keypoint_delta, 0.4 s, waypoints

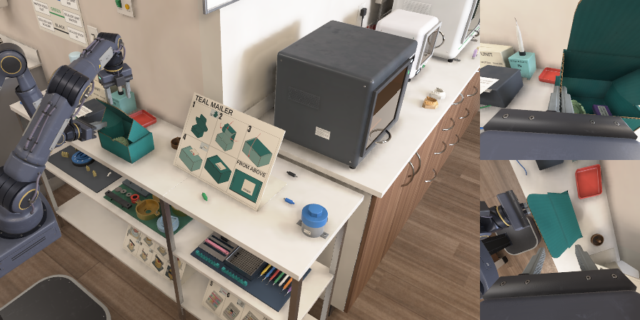R -455 802 1406, -5 99 11, 80 -2 60, 60. L -567 966 1477, 58 26 77, 80 0 -60, 2. Base. Camera 1937, 0 62 79, 100 1 0

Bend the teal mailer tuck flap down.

R457539552530500459501503489 L499500501497501502504501496 B500500500
